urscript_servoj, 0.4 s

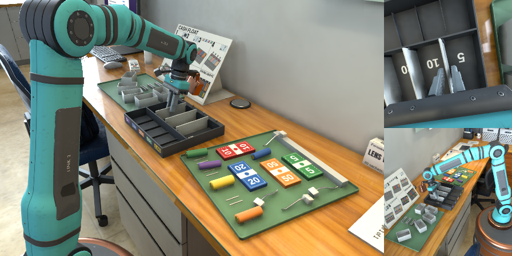R joints -40 12 102 7 81 25, 529 424 45, -28 -7 -96, -21 98 -1, 16. Camera 198 -577 561, 34 80 -50, 92 -39 0
servoj([-0.6901, 0.2074, 1.7799, 0.1299, 1.4205, 0.4438])
rq_move(218)

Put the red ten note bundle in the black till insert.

servoj([-0.6476, 0.1239, 1.7954, 0.0842, 1.4046, 0.4397])
